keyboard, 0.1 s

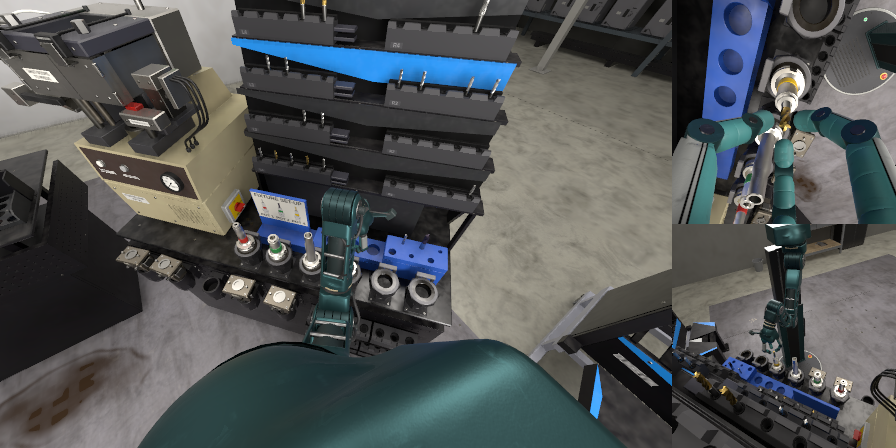R 43 559 371, 0 100 4, -45 4 -89, 23, tips 0 -19 152, 17 10 152, -17 10 152. Base. Head -35 52. Camera 835, 0 79 61, 100 0 0

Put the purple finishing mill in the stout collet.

> d15 r5 w6 i2 e2 z6
